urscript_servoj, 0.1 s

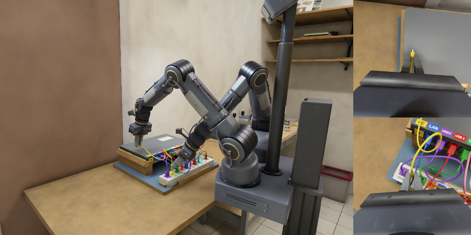R joints -87 64 -36 112 -34 4 78, 371 160 101, 56 20 -81, 35 -94 1, 10. L joints -9 43 -2 81 -25 45 11, 605 160 156, 25 -4 -97, -17 -99 0, 10. Torso joints 586. Base. Camera -185 984 543, 54 -81 -21, -83 -56 2
servoj([-1.5207, 1.1174, -0.6270, 1.9472, -0.5932, 0.0641, 1.3693]) # right
rq_move(233) # right
servoj([-0.1485, 0.7589, -0.0390, 1.4098, -0.4283, 0.7893, 0.1875]) # left
rq_move(233) # left
set_torso([0.586])
set_base([0.000, 0.000, 0.0000])

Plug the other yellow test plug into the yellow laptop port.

servoj([-1.5212, 1.1266, -0.6309, 1.9488, -0.5909, 0.0539, 1.3712]) # right
rq_move(255) # right
servoj([-0.1479, 0.7583, -0.0389, 1.4105, -0.4281, 0.7889, 0.1866]) # left
rq_move(255) # left
